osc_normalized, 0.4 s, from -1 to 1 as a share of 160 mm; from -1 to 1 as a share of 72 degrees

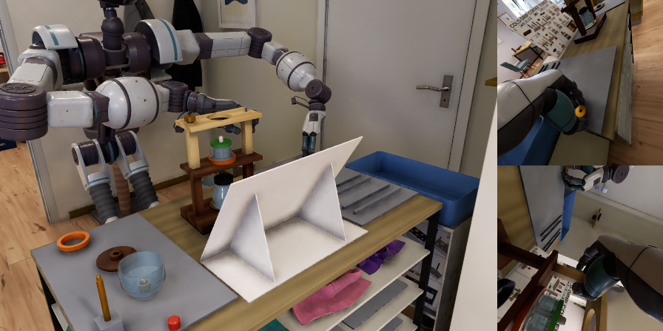R 670 129 250, 96 -9 -26, 9 100 0, 32, tips 22 34 153, 30 85 154, 6 87 154. L 562 544 30, -1 0 -100, -62 79 0, 35, tips 22 -31 153, 33 -87 154, 9 -86 154. Base. Camera 1548 -568 588, -72 58 -38, 64 77 -3

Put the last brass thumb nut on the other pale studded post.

[0.055, -0.007, -0.013, 0.000, 0.000, 0.000, 0.52, -0.006, -0.046, 0.010, 0.000, -0.017, 0.008, 0.000, -0.028, 0.008, -0.001, -0.001, -0.007, 0.000, 0.000, 0.000, 0.64, -0.005, -0.019, 0.000, 0.000, 0.027, 0.000, 0.000, 0.036, 0.000, 0.000, 0.000, 0.000]
